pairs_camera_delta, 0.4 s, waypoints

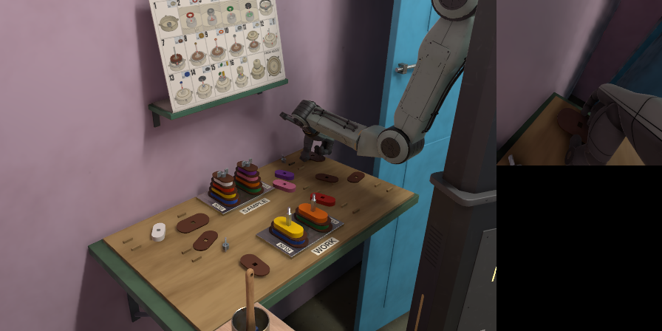R 238 -29 1695, -10 82 57, 73 -33 60, 28, tips 22 24 129, 22 89 131, 8 52 89, -13 49 79. Base. Camera 777, -2 -89 -46

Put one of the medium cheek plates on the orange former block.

position x=+0 y=-2 z=-1 grip=-17 thumb thumb_x=+0 thumb_y=+11 thumb_z=-1 index index_x=+1 index_y=-11 index_z=-3 middle middle_x=+0 middle_y=-1 middle_z=-4 ring ring_x=+0 ring_y=+0 ring_z=-3 | base forward=+0 left=+0 turn_left=+0.0
